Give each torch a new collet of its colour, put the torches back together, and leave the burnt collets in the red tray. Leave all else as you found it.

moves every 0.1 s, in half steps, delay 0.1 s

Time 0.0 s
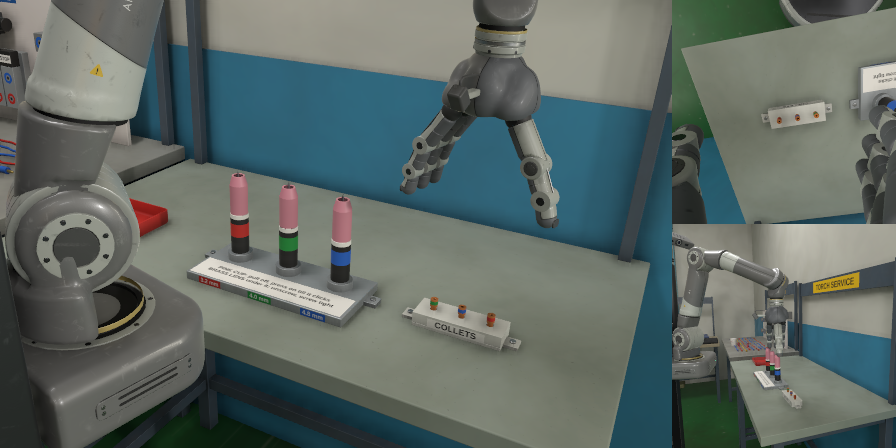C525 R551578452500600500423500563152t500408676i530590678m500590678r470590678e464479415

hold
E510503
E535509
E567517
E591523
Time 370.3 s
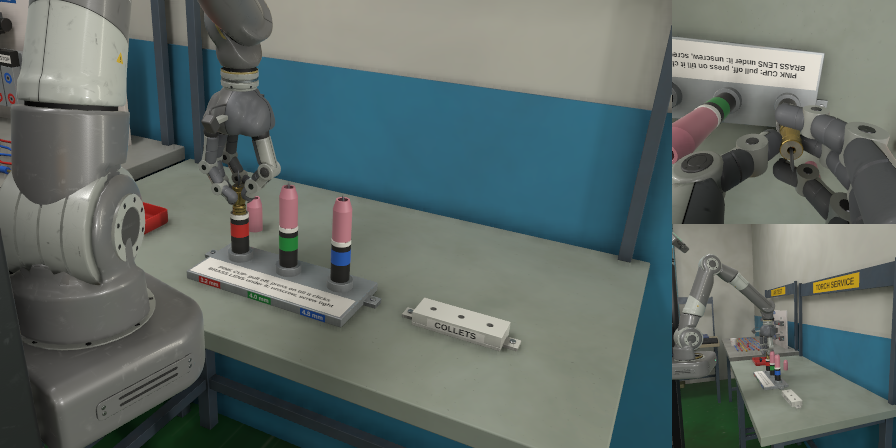C525 R464606515499600500418499557014t500487673i530499671m500525679r470499671e443481436

R496498501500600497500i500499500m500469489
R496498501500598497500
R495500504499596498500t500525487r500500501
R495500504500598500500t500523488i500500501m500470489
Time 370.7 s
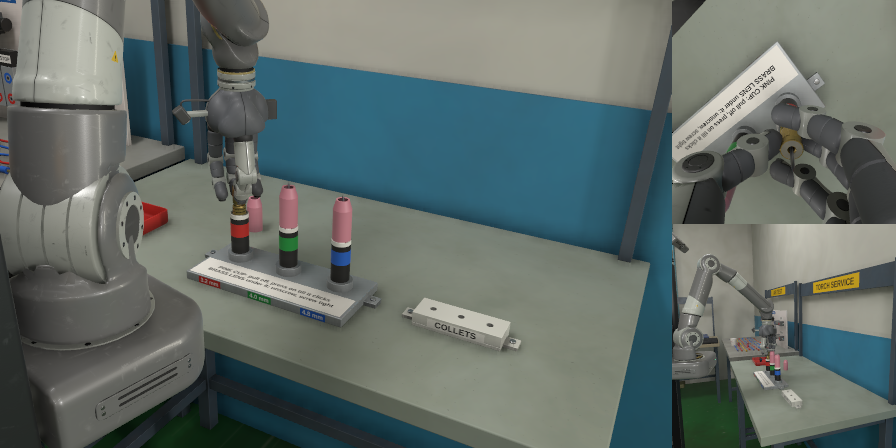C525 R463606514500600500480500598014t500487673i530497670m500525679r470497670e441481436

R498500504500600500500t500521489i500501501r500501501e482502506
R498500504499602498500t500520490i500502501m500472490r500502501
R498500504497602500500t500518492i500503502m500473491r500503502
R501500504498600501500t500517492m500474491
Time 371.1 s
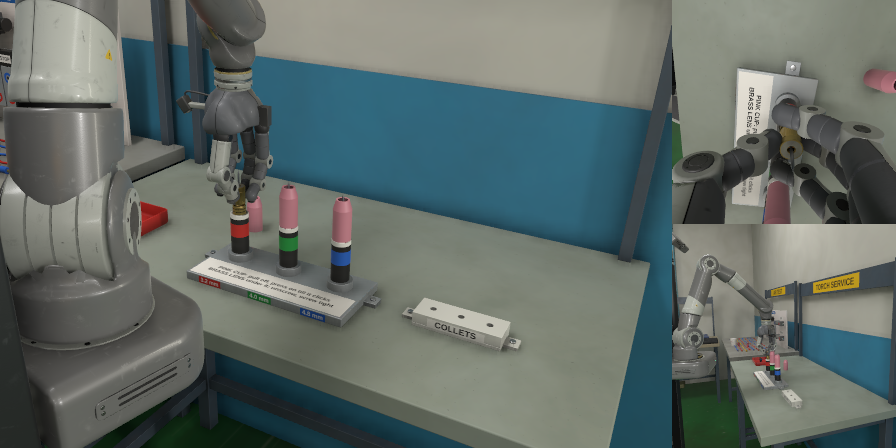C525 R462606515500600500554500584015t500487673i530498672m500525679r470498672e438481437

R501500504500600500500t500516493i500503502m500475492r500503502
R502500503499600498500t500515493i500503501m500476492
R502502503497600500500t500514494i500503501m500477493r500503501
R502502503498602501500t500512495i500503501m500478493
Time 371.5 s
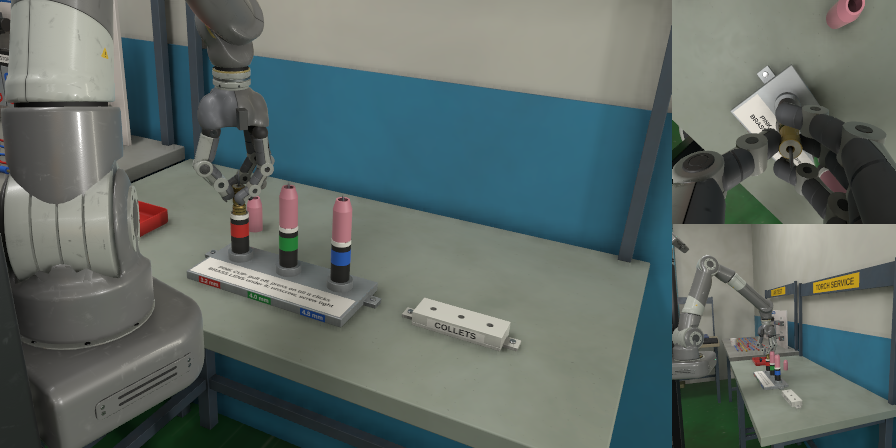C525 R461606516500600500597500523015t500485674i530502674m500524679r470501674e435481438

R503502500500602500500m500479493r500503501
R503502500500602500500t500511495m500480493
R503502500500602500500i500502500e477506510
R504502499500604500500t500511495
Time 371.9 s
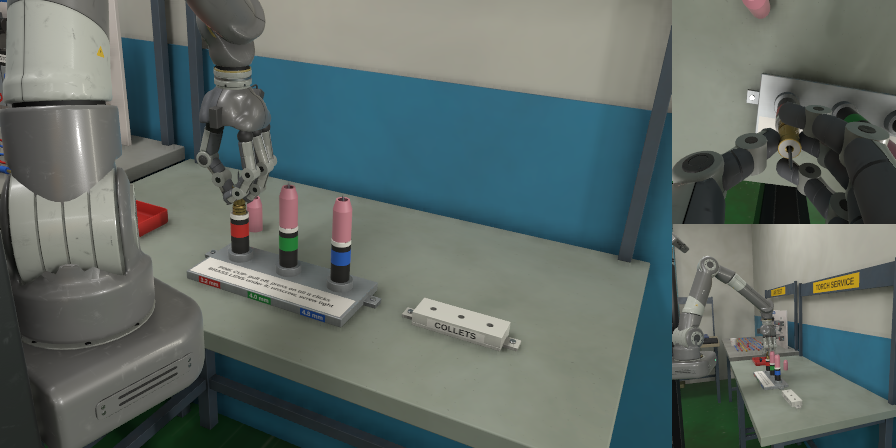C525 R462606517500600500585500447015t500485675i530504674m500523679r470504675e431482440

R503502500500606500500t500512495i500500501
R504502499498606501500t500515493i500498500m500479493r500499499
R503502498498606501500t500516493
R503502498499608498500i500498499m500478493r500498499
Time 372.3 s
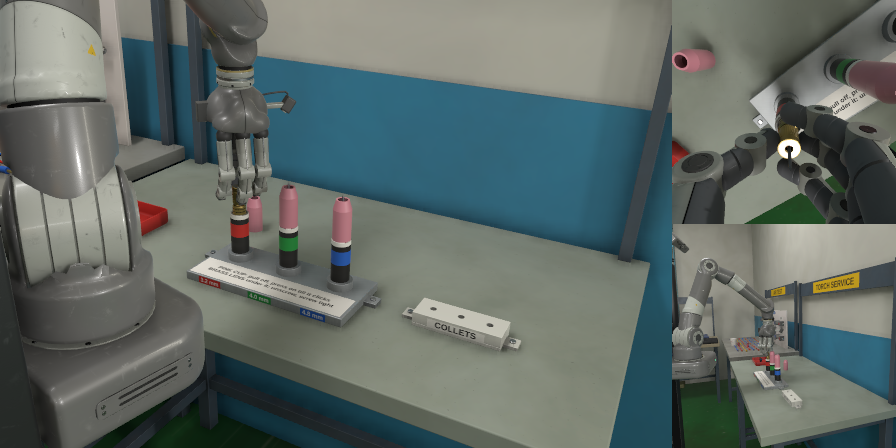C525 R463606517500600500521500402015t500484675i530504675m500523679r470504674e427484442

R502502499500578500500t500515494r500499500
R500502497500530500500
R499502498500506500500t500513494m500479492
Rt500513495i500501501m500480493r500501501
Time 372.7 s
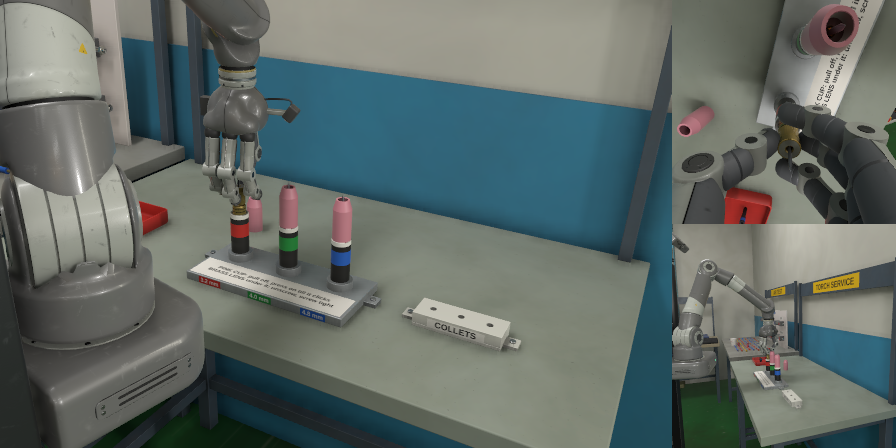C525 R463606517500600500476500403015t500484675i530503674m500523680r470503674e424484443

Rt500511496m500482494
R499502498t500505498m500492498
R498502497500496500500t500500499i500500499m500501500r500500499
R498502494t500498500i500501499m500502500r500501499
R497502492t500498500i500503500m500503500r500503500
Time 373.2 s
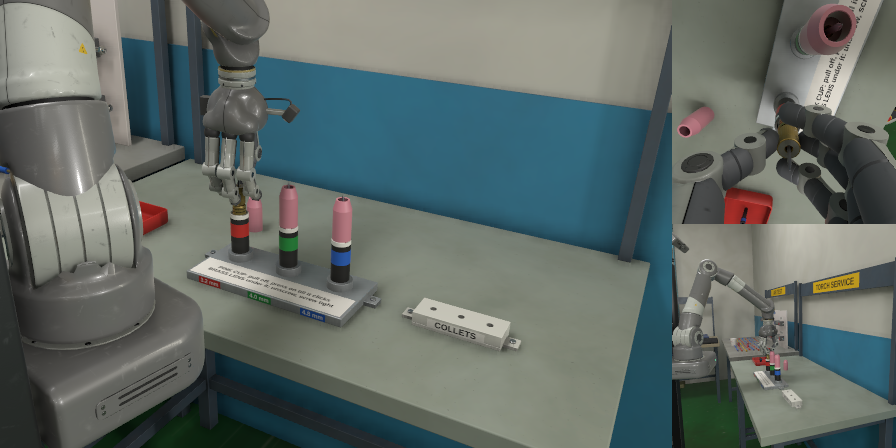C525 R463606517500600500476500403018t500482675i530504674m500524680r470503674e424484442

R497502492500488500500t500497500i500505501m500504500r500505501
R498502494500474500500t500493500i500514502m500505499r500514502
R500502497500446500500t500492500i500515503m500501499r500515503
R500500500500416500500t500493500i500513503m500497499r500513503
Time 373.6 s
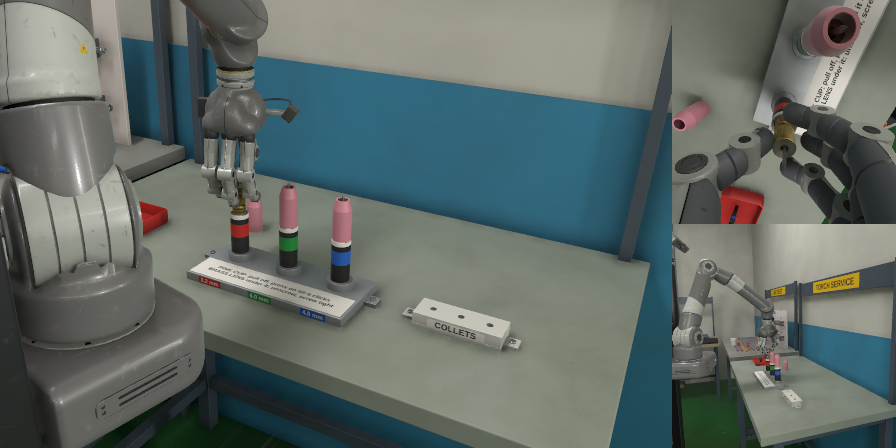C525 R463606516500600500490500400029t500476676i530513676m500528679r470513675e426483441

R500500500500400500500t500497500
R500500500500394500500t500501500i500504501r500504501
R500500500500394500500
R500498500500396500500r500502500
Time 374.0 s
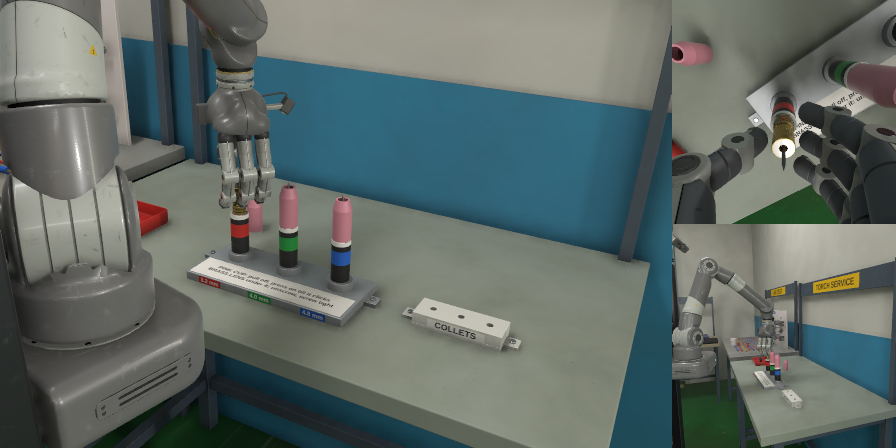C525 R463606516500600500562500422030t500472676i530523678m500525679r470523678e431482440

R502500499500400500500
R500500500500400500500m500499499
R500500500500400500500
R500498500500400503500
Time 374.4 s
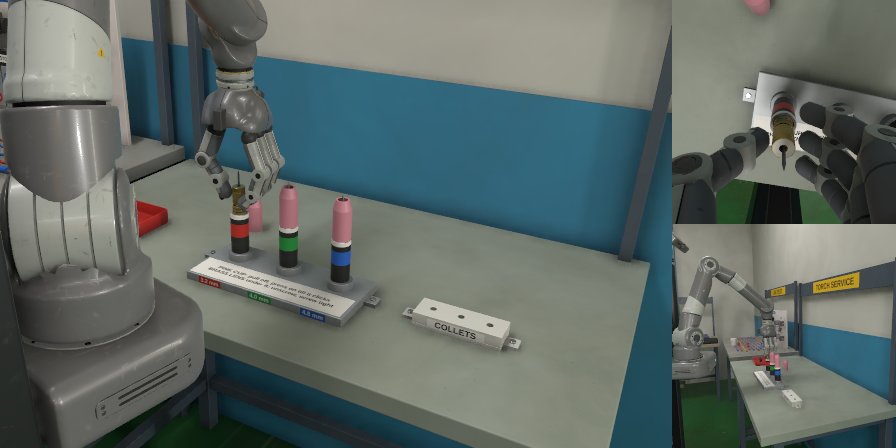C525 R463606516501600500599499488027t500474676i530523678m500524678r470524678e435481439

R502500499498400501500e509500498
R500500500500400500500
R499500498500400500500
R502500499500400500500
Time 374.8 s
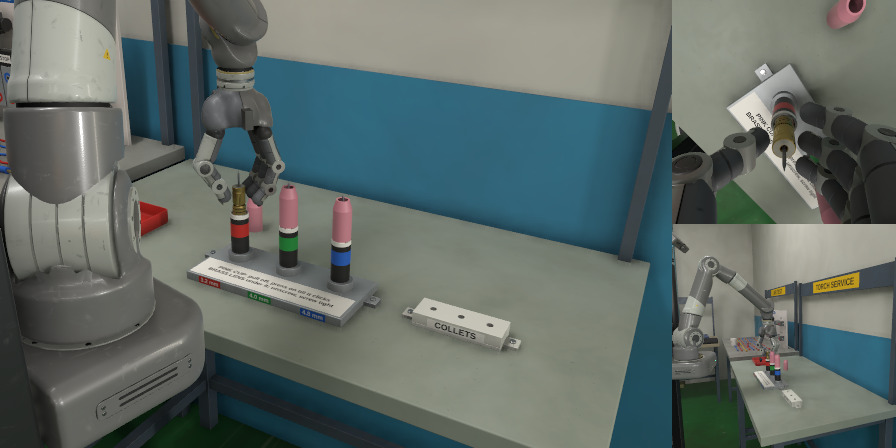C525 R463606516500600500579500561027t500474676i530523678m500524678r470524678e438481438

R502500499501400502500
R500500500500398500500
R500500500500400500500
R501500502500400500500
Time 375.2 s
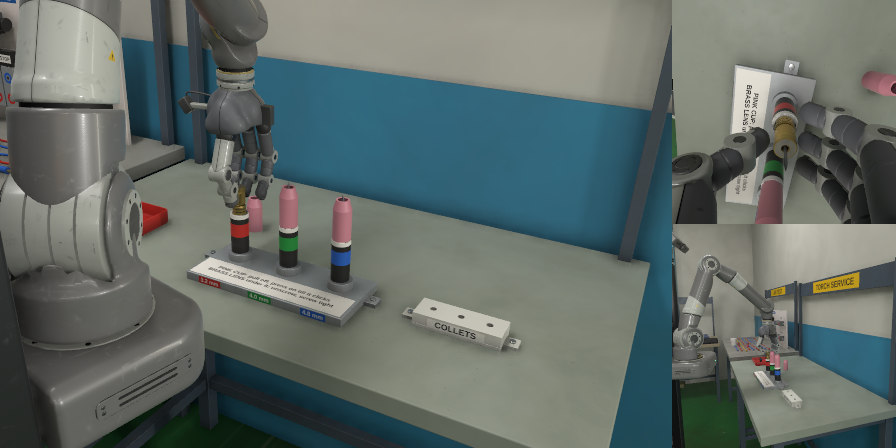C525 R463606516500600500514500599027t500474676i530523678m500524678r470524678e441481437

R501498502500400500500
R500498500500400500500
R500500500500400500500
R500500500500398500500
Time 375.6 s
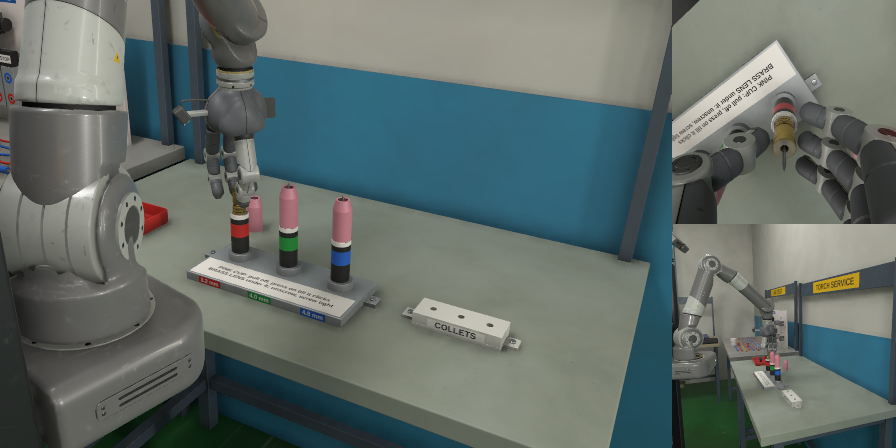C525 R463606516500600500441500581027t500474676i530523678m500524678r470524678e443481437

R500500500500398500500e503500500
R500500500500400500500
R499500498500400500500
R502500499500400500500
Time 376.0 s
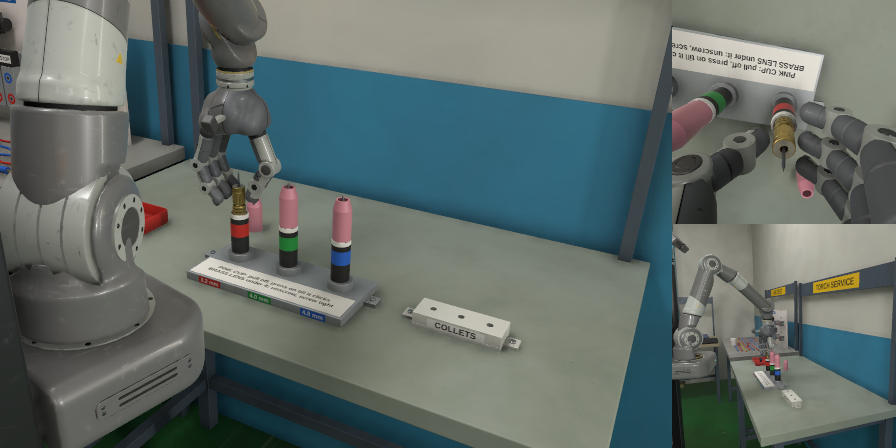C525 R463606516500600500401500516027t500474676i530523678m500524678r470524678e445481436

R502500499500400500500
R500500500500416500500
R500500500500456500500
hold
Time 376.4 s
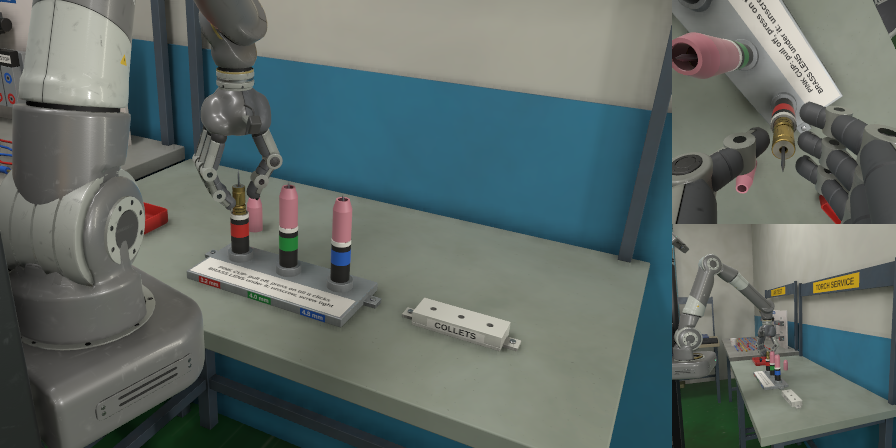C525 R463606516500600500411500455027t500474676i530523678m500524678r470524678e446481436

R500500500
hold
Rt500506500i500495500m500494500r500494500
Rt500511500m500490500r500489500
R501500502i500495500r500494500
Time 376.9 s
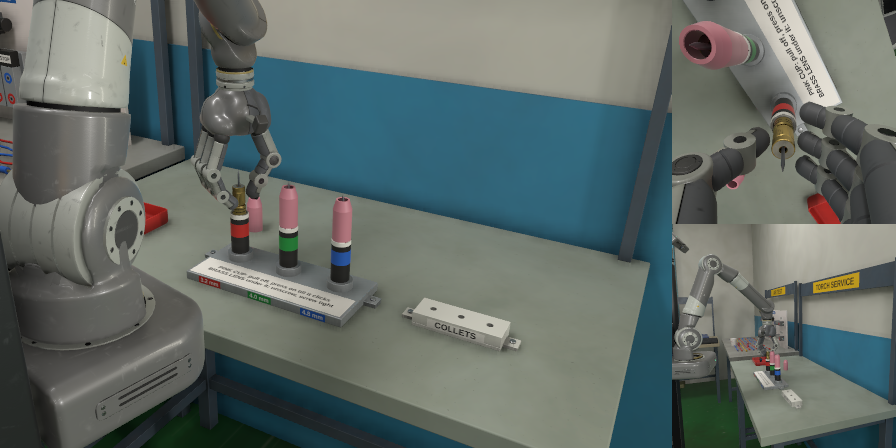C525 R463606516500600500413500450025t500475676i530523678m500523678r470523678e446481436

Rt500499500i500495500m500501500r500495500
R503500500498502501500i500495500r500497500
R504500502t500513495i500495498m500491497r500495498
R505500503500506500500t500527488i500490495m500483494r500489495
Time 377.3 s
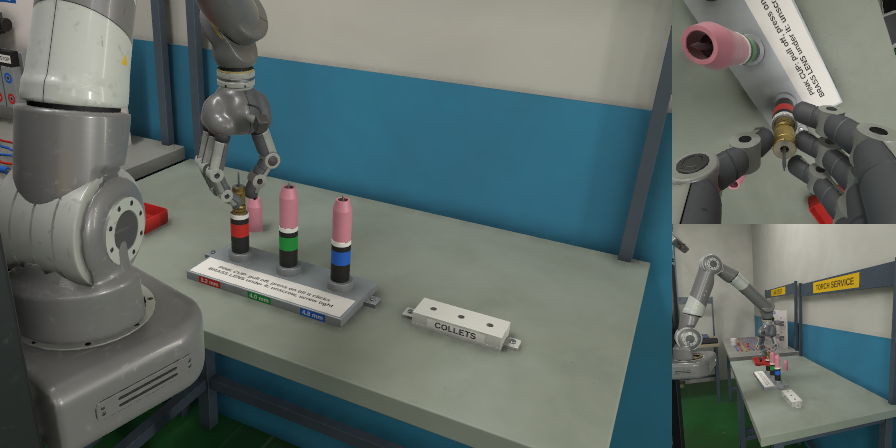C525 R463606516500600500413500451021t500478676i530515678m500521679r470514678e447481436

R504500502502518499500t500537480i500484492m500476491r500483492
R502500499500538500500t500533482i500487494m500474490
R498498497500570500500t500530483m500470489r500492497
R496498495500592500500t500527485i500498500r500498500
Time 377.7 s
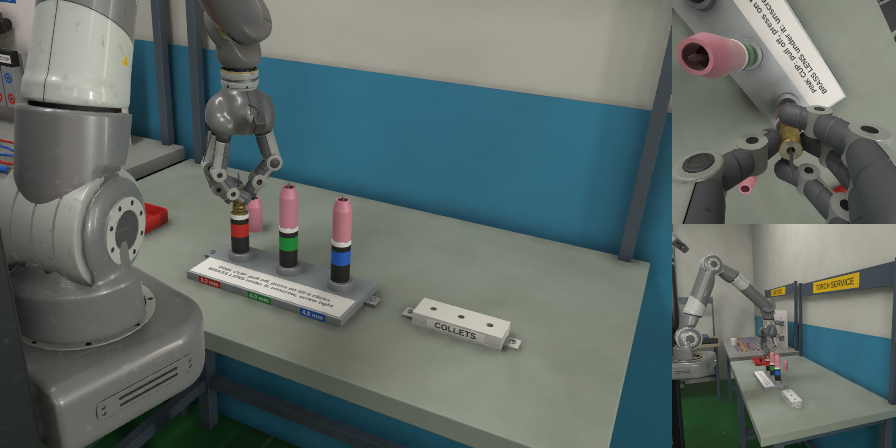C525 R465606516499600500404499472015t500487674i530500671m500525679r470498671e446481437

R495498497499600498500t500524487i500501501m500469489r500501501
R495498497499602498500t500522489i500503502m500473491r500503502
R493498498500602497500t500519491i500504502m500475492r500504502
R494500499500602497500t500517492i500504502r500504502
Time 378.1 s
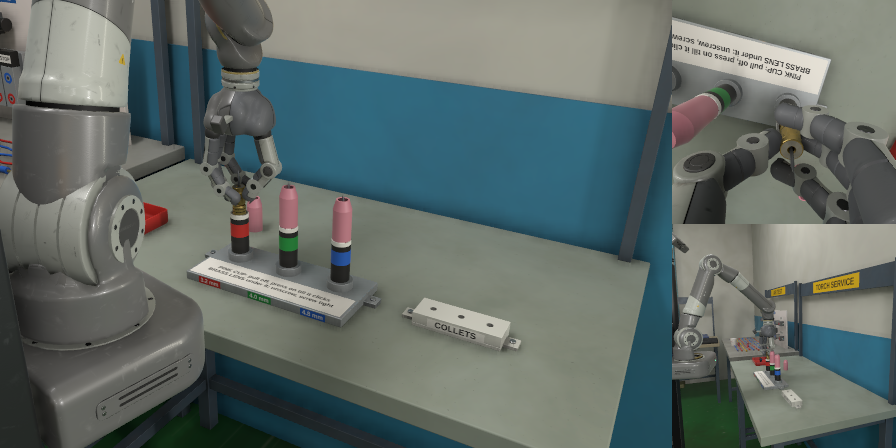C525 R464606515499600500411499546015t500486674i530501672m500525679r470499672e444481436

R494500499499602498500t500516493i500504502r500504502e481500502
R496500501500600500500t500515493
R496500501499600498500i500502501m500476492r500502501
R496500501499602498500t500515494i500502501m500478493r500502501
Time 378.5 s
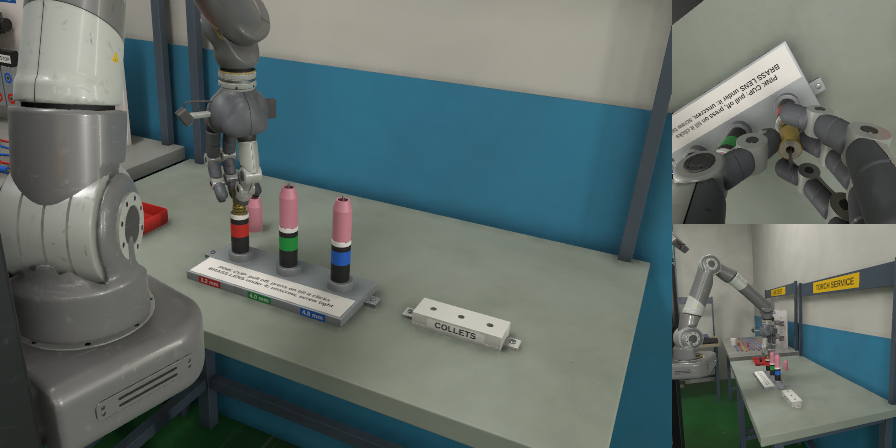C525 R463606515499600500468500595016t500485675i530505674m500524679r470503674e441481437

R497500502499602498500t500513494i500502501
R497500502500602500500m500479493r500502500
R497502502500600500500t500513494i500502500r500502500
R498500501499600498500t500513494
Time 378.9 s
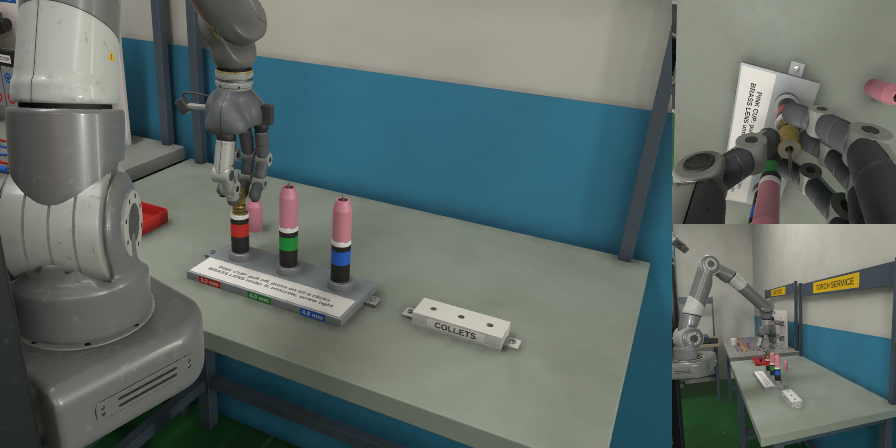C525 R462606515499600500544500590016t500484675i530507675m500524679r470505674e439481437

R498500501499602498500
R500502503500602500500t500516493i500499500m500478493r500499500
R500502503500600500500t500518492i500497499m500477492r500497499e482502509
R501500502500600500500
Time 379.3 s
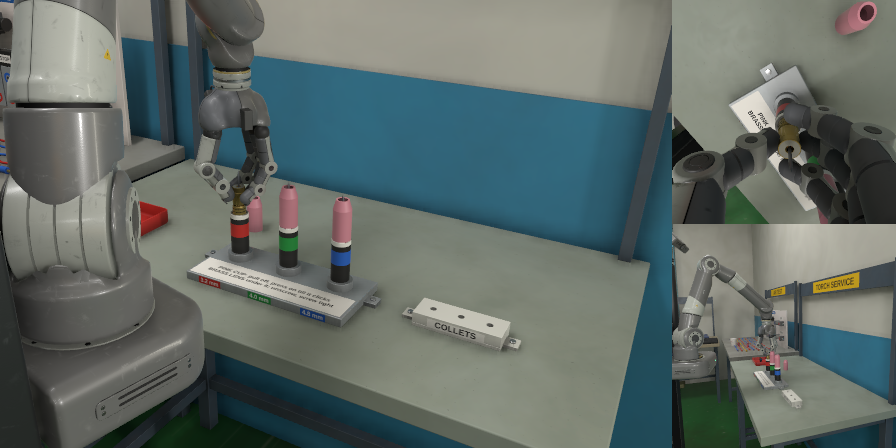C525 R462606516500600500594500533016t500484675i530508675m500523679r470506674e436481438

R501502502500600500500m500476492
R501502502498602501500t500517492m500477492
R503500500498602501500
R503502500500604500500t500515493i500501500r500501500
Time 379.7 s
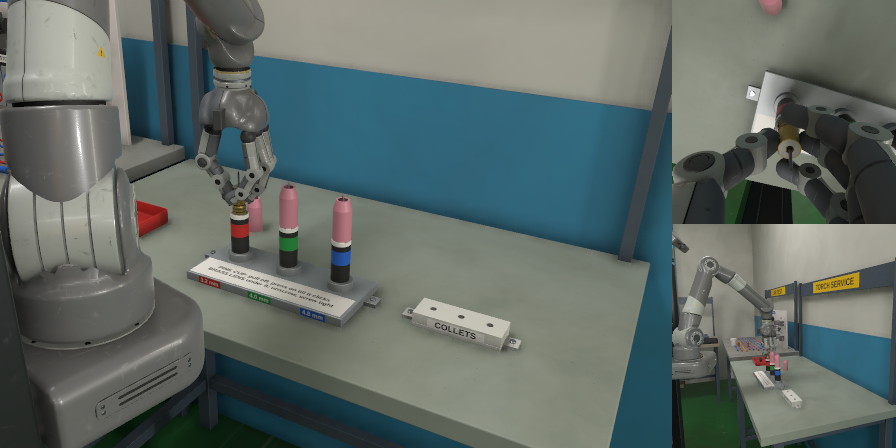C525 R462606517500600500591500458016t500485675i530506674m500524679r470503674e433482440

R503502500500606500500t500515494i500501501m500478493r500501501
R504500499500606500500t500514494e473508511
R504502499500606500500
R503502498500608500500t500514494i500501500r500501500
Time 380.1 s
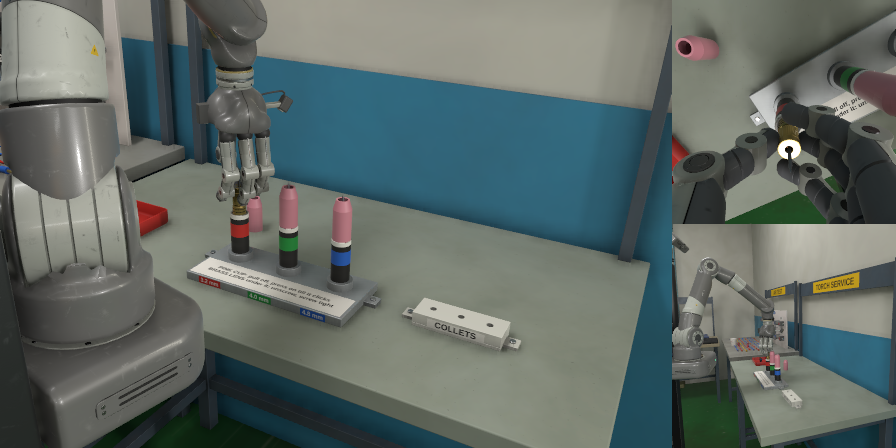C525 R463606517500600500532500405016t500484676i530507675m500523680r470505674e427483442

R503502498500598500500t500513494m500480493
R502502499500558500500t500512495
Ri500501501r500501501
Rt500513495m500479493
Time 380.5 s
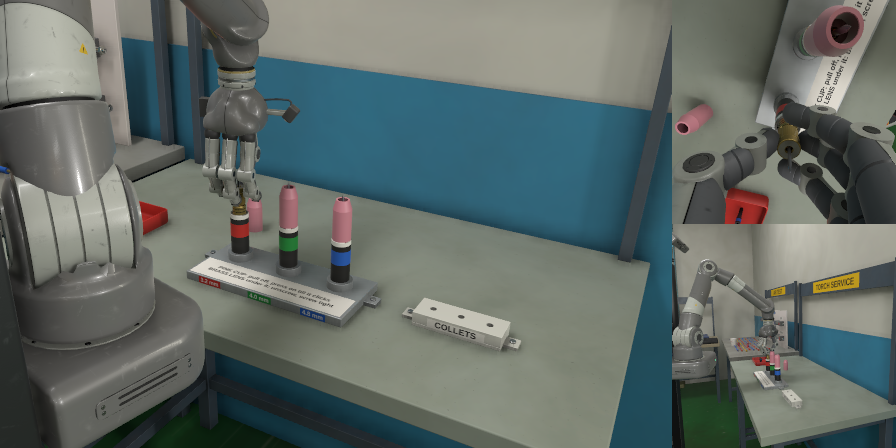C525 R463606517500600500476500403016t500484676i530507675m500523680r470505674e424484443

hold
Rt500509496m500485495
R499502498t500503499m500496499
R498502497t500499500i500501500m500501500r500501500
R498502494t500498500i500502500m500502500r500502500
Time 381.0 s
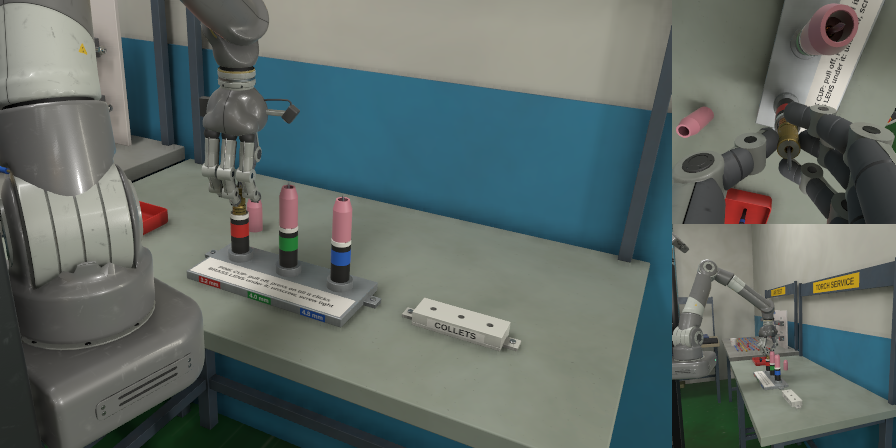C525 R463606517500600500476500403018t500483676i530508676m500524680r470506675e424484443

R497502492500494500500t500497500i500504500m500503500r500504500
R498500494500484500500t500496499i500506500m500504499r500506500
R499500496498466501500t500493499i500511501r500513501
R499500498498434501500t500493499i500510502m500499499r500512502
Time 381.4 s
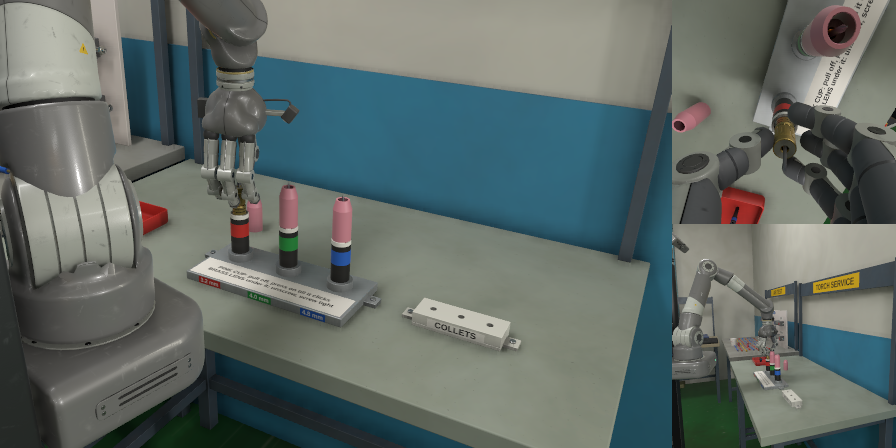C525 R463606516500600500489500401028t500477676i530515676m500528679r470513676e425484442

R500500500500406500500i500508502m500497499r500510502
R500500500501396502500t500499500
R500500500501394502500i500503501r500503501
R500498500500396500500m500499500
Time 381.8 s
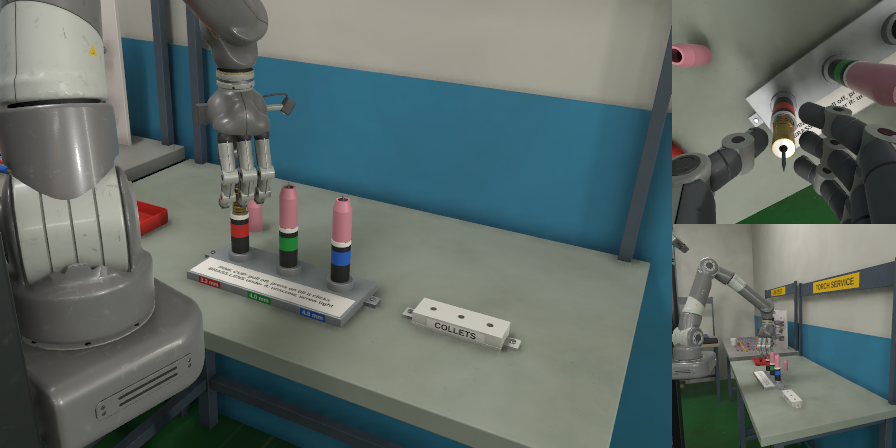C525 R463606516500600500561500421029t500473675i530523678m500525678r470523677e431482440

R500498500500398500500m500499500
R500500500500400500500
R502500499501400502500
R500500500501398502500
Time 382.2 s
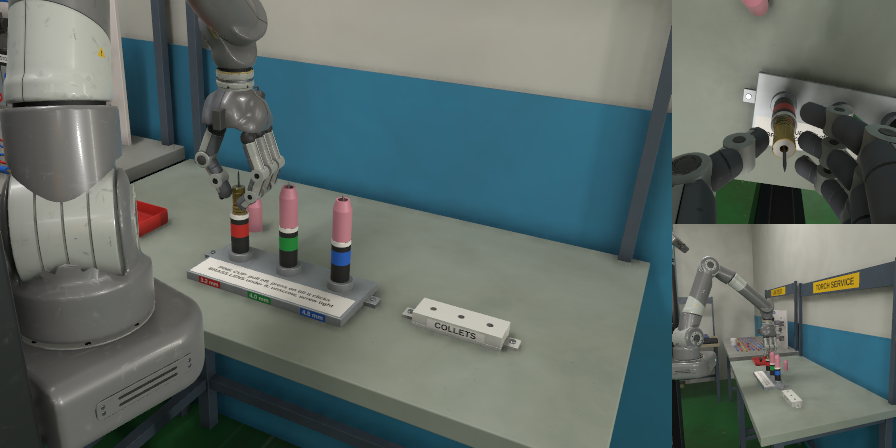C525 R463606516500600500599500486028t500473675i530524678m500524678r470523678e435482439

R500500500500400500500
R500500500500400500500
R500500500500400500500
R502500499500400500500
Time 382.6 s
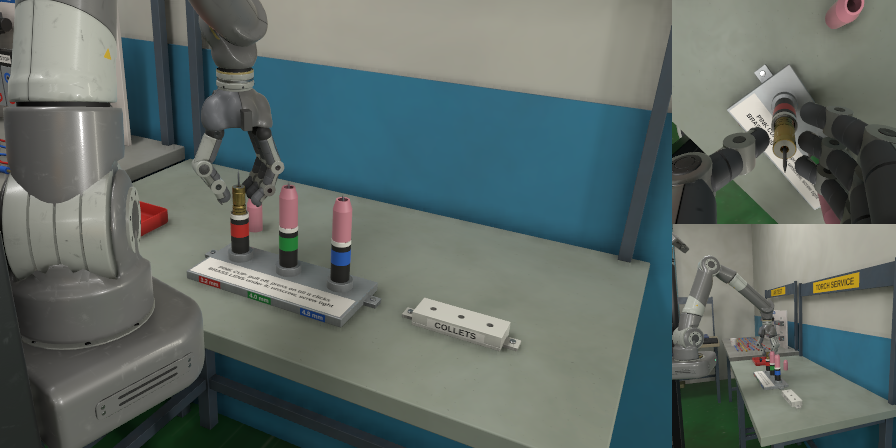C525 R463606516500600500581500559028t500473675i530524678m500524678r470523678e438481438

R500500500500398500500e506500498
R500500500500398500500
R500500500500400500500
R502498499500400500500
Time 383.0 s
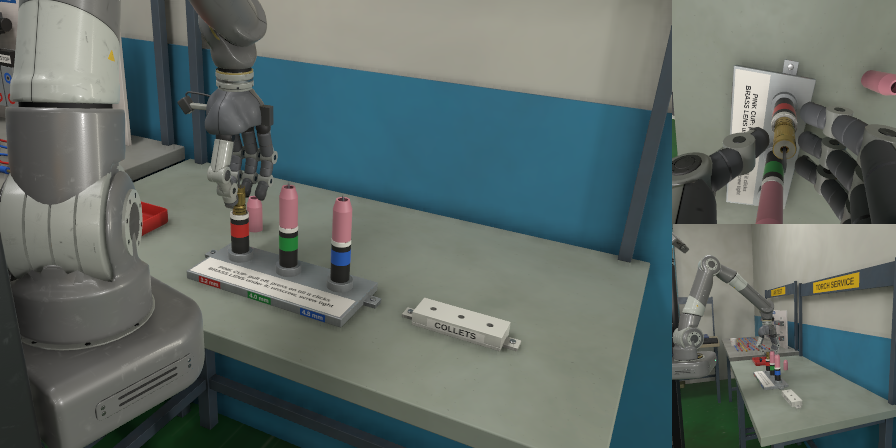C525 R463606516500600500516500599028t500473675i530524678m500524678r470523678e440481438

R500498500498400501500
R500500500498400501500
R500502500500400500500
R500500500501400502500
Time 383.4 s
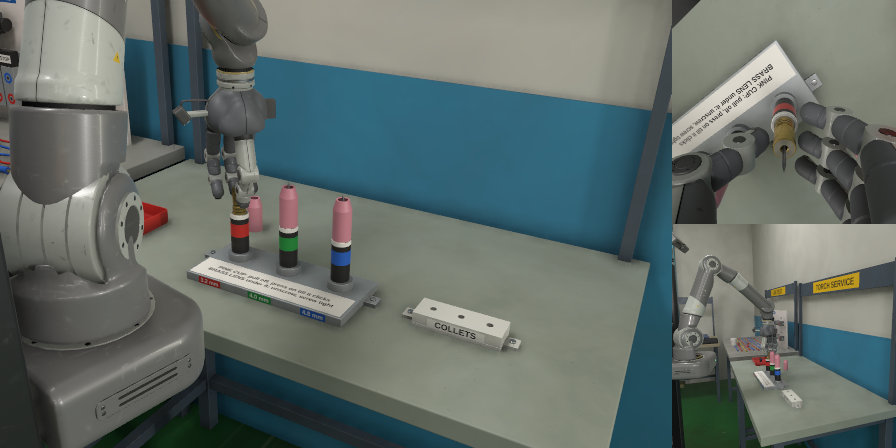C525 R463606516500600500442500582028t500473675i530524678m500524678r470523678e443481437

R500498500500400500500
R500500500500400500500
R500500500500400500500
R500500500500400500500
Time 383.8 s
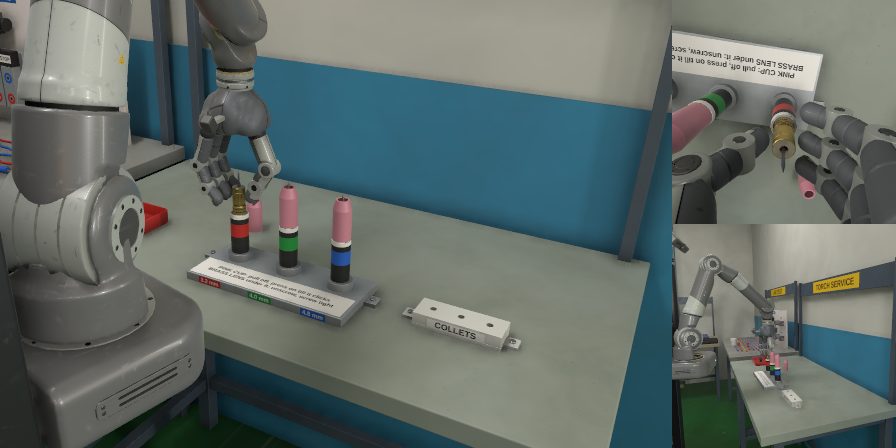C525 R463606516500600500402500518028t500473675i530524678m500524678r470523678e445481436

R500500500500398500500e503500500
R500500500500400500500
R500500500500430500500
hold
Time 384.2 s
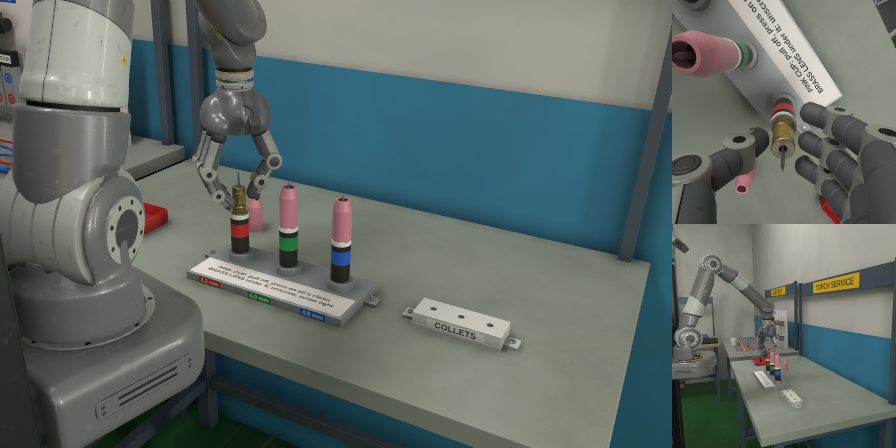C525 R463606516500600500412500452028t500473675i530524678m500524678r470523678e446481436

R500500500500496500500
hold
Rt500501500i500498500m500498500r500499500
Rt500504500i500495500m500495500r500496500
Rm500495500
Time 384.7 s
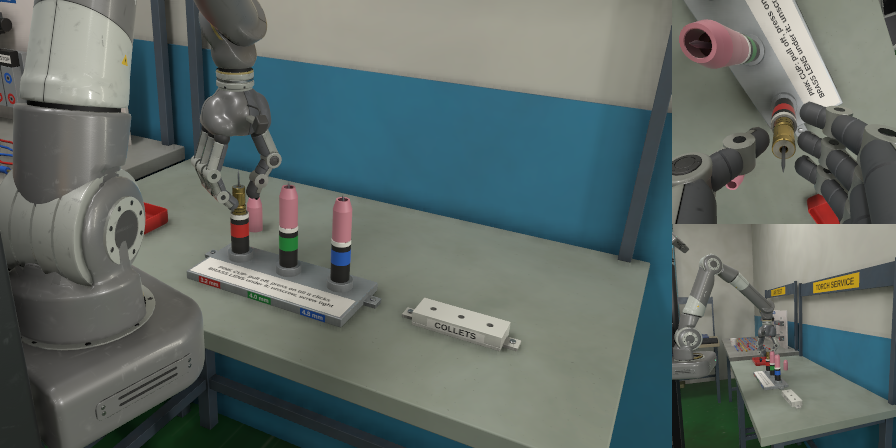C525 R463606516500600500413500450026t500474675i530523678m500523678r470523678e446481436

R503498500500502500500t500504500i500495500m500495500r500495500
R504498502t500504500i500495500m500495500r500495500
R505500503t500504500i500495500m500499500
R507500502500502500500t500504500i500495500m500499499r500495500
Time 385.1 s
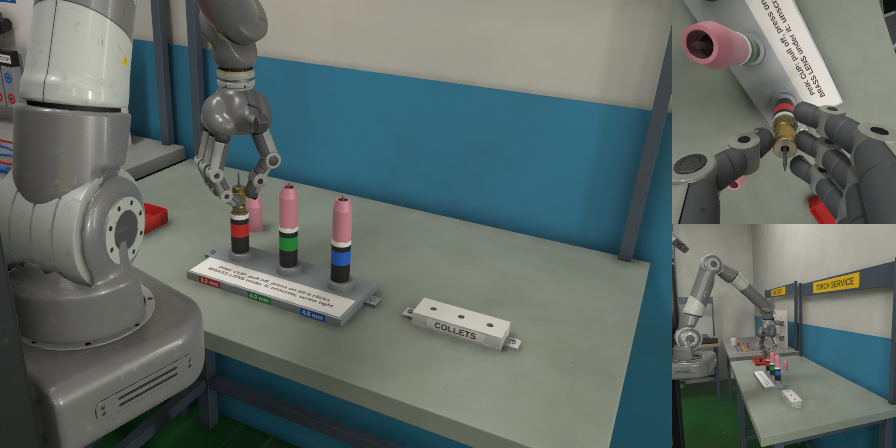C525 R463606516500600500413500451019t500479675i530516678m500521679r470517678e447481437

R507500502500512500500t500504500i500495500r500495500
R504500499500524500500t500504500i500495500r500495500
R502500499500550500500t500504500i500495500m500497499r500495500
R500500497500582500500t500499500i500495500r500495500
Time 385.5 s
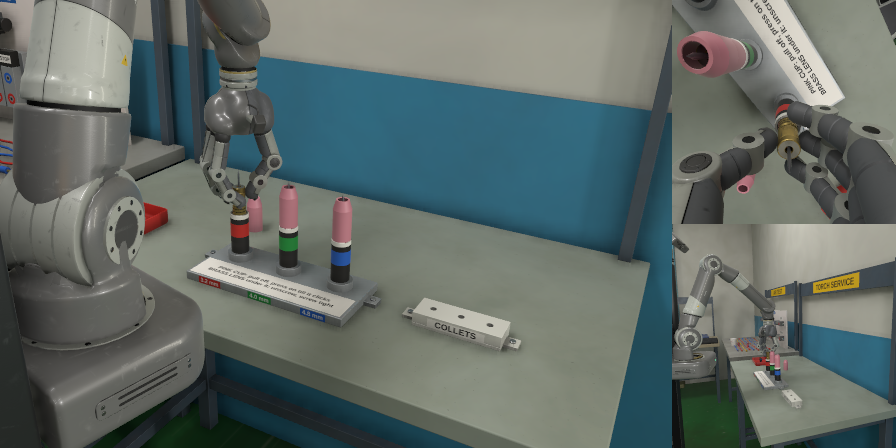C525 R464606516500600500405500470019t500482676i530510678m500524679r470511678e446481437

R500500497500598500500t500504499i500498499m500494498r500498499
R501500494500600500500t500518492i500492496m500487496r500493496
R501500494500600500500t500530484i500486493m500480493r500487493
R499500496500602500500t500533481i500484492m500476491r500485493
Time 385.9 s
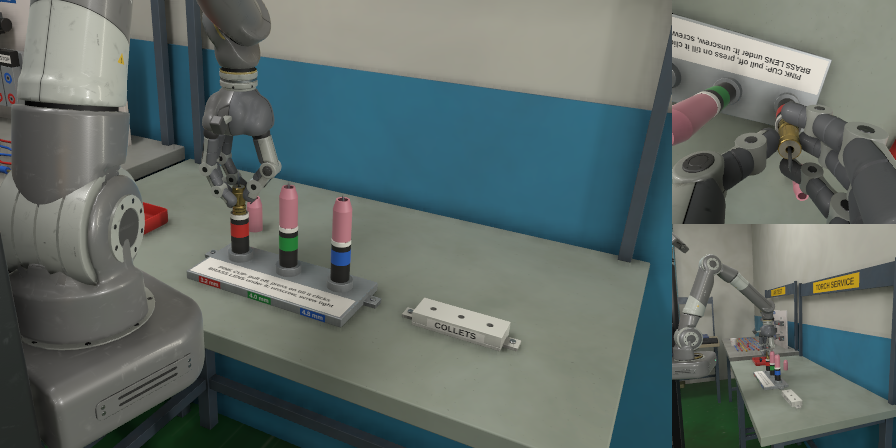C525 R464606515500600500406500535016t500486675i530504676m500525679r470505676e445481436

R495498497500600500500t500530482i500490494m500474490r500490495
R493498501500598500500t500528483i500495497m500470489r500494497
R494498502499598498500i500498500r500498500
R494498502499596498500
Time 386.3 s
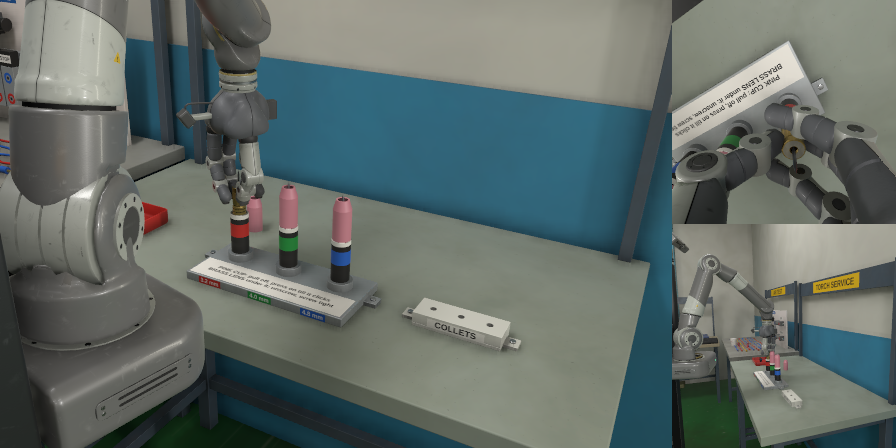C525 R464606514499600500457500590014t500489674i530491669m500527679r470493669e443481436

R494498505499596498500t500528484e482500504
R497498505500596500500e481502505
R497498505500598500500
R498498507499600498500
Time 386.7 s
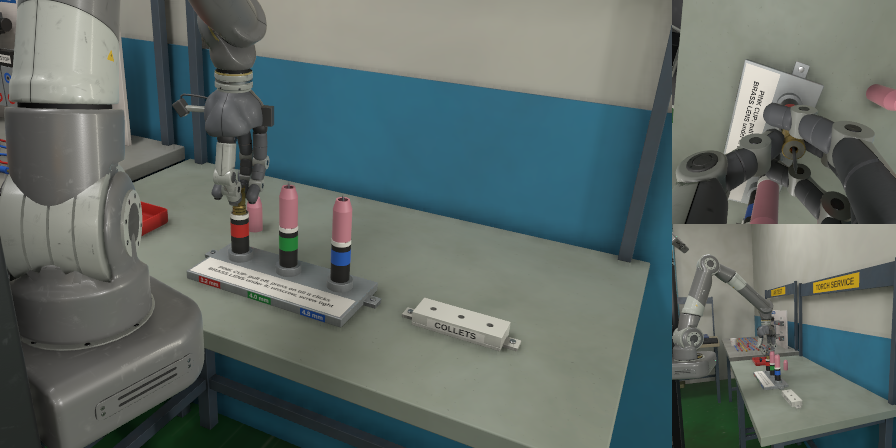C525 R462606514499600500538500592014t500489674i530490670m500527679r470492670e439481436

R501498507499600498500m500468488r500499499
R501498507500602500500
R502498506500602500500
R505498506498600501500
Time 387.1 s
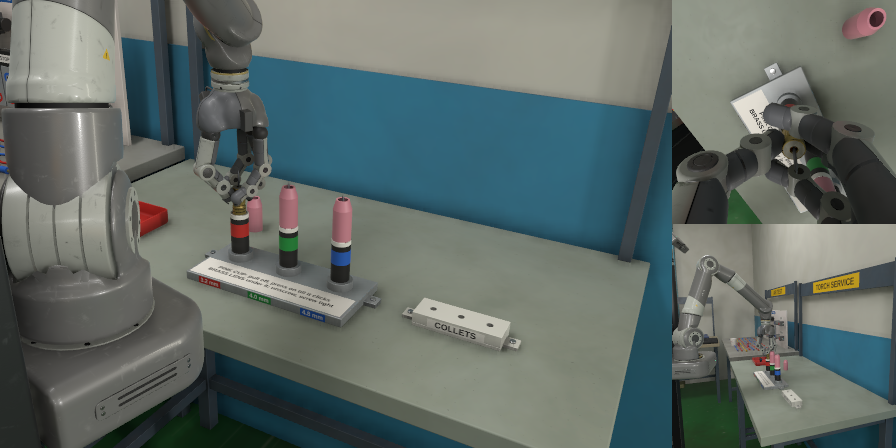C525 R461606515500600500592500539014t500489674i530490670m500527679r470492670e437481437

R507498505498600501500
R507498502500602500500
R507498502500602500500
R508498501500602500500
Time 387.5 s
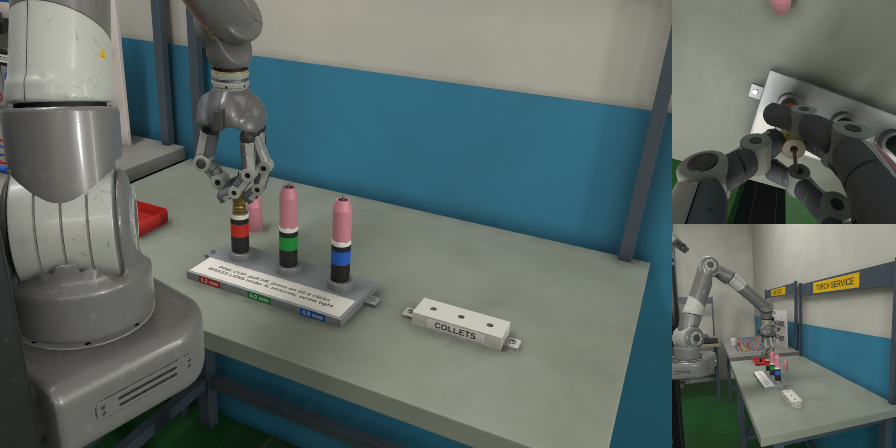C525 R461606517500600500596500473014t500489674i530490670m500527679r470492670e435482439

R509498498498604501500e477504510
R509498498498606501500
R510498497500606500500
R513498497500608500500
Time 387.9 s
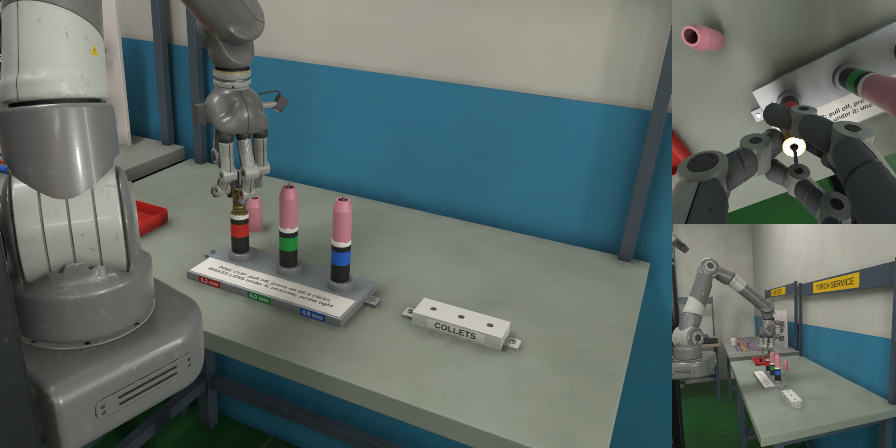C525 R461606518500600500539500408014t500489674i530490670m500527679r470492670e429483441

R513498494500610500500
R513498494499594498500i500499500
R514498492499552498500
Rt500529481m500474490
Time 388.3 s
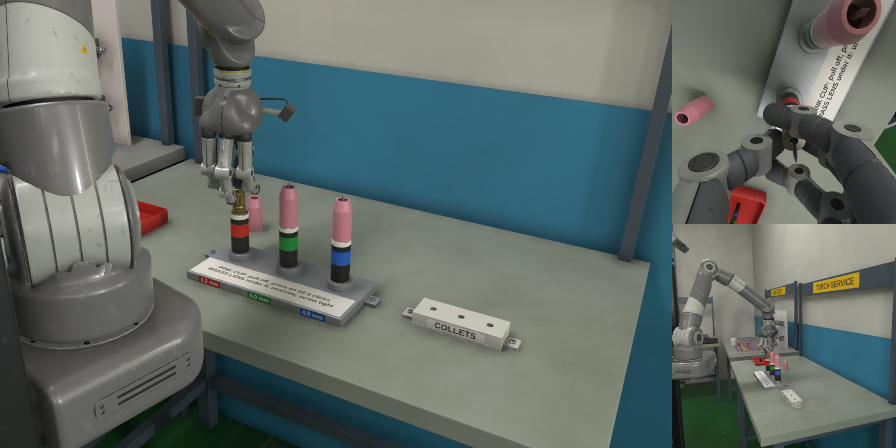C525 R461606519500600500477500403011t500490674i530490670m500524679r470492670e424484443

hold
Rt500529482
R514498489t500518490m500484495
Rt500503499m500497499
R514498486500502500500t500499500i500501500m500501500r500501500
R512498483t500498500i500503500m500502500r500503500
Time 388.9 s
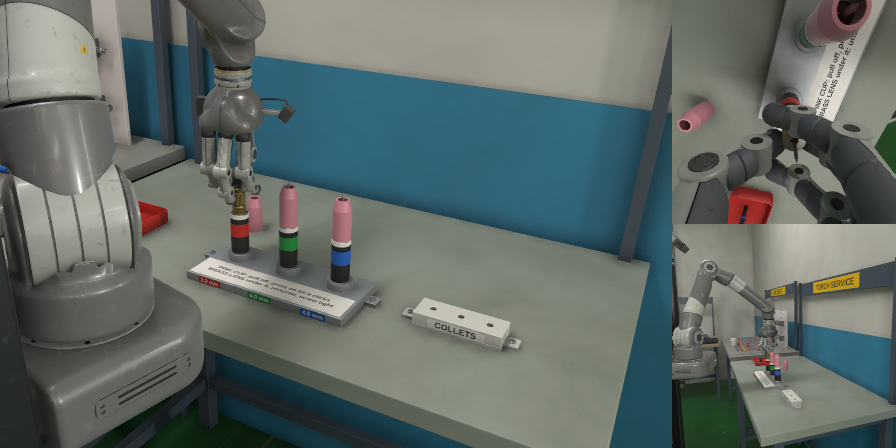C525 R462606518500600500476500403014t500488674i530490670m500525679r470492670e425484443

R506490485t500499499i500505501m500503500r500505501
R501472489t500498499i500512503m500505500r500512503
R501452494t500488499i500522505m500512499r500523506
R500432500t500481499i500528506m500513499r500531507
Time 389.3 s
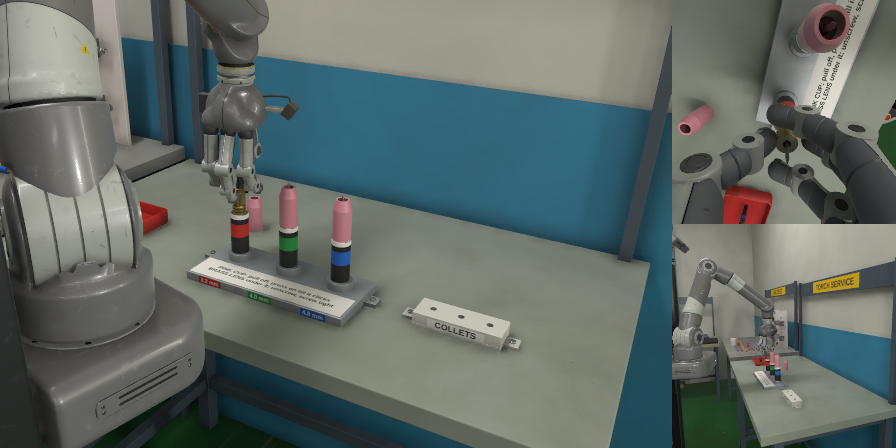C525 R463602516500600500475500403026t500480676i530498672m500530679r470500671e426482438

R499430518500496500500t500484500i500525505m500508499r500526505
R501450543500494500500t500492500i500520503m500500499r500517502
R503478572499490498500m500496500r500508501
R505510596499482498500i500507501m500494500
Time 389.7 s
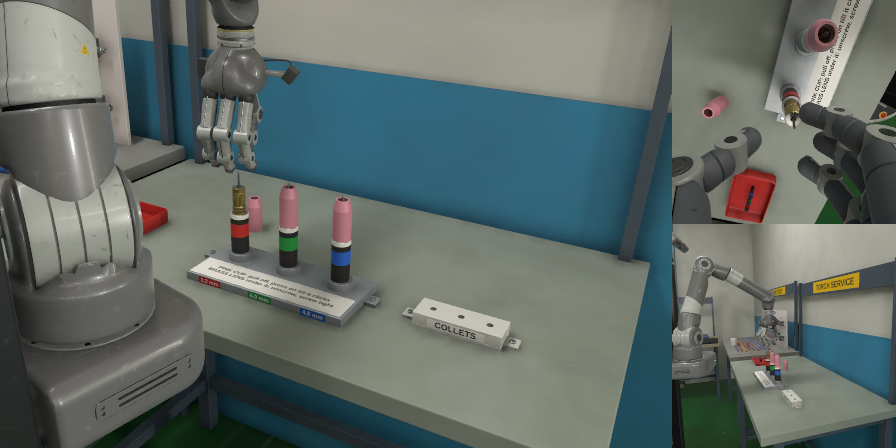C525 R463589523500600501478501402050t500465675i530527677m500538678r470530677e426483441

R502538606500476500500m500495500r500502500
R503566597501474502500r500501500
R505584583501476502500r500501500
R503590569503480500500
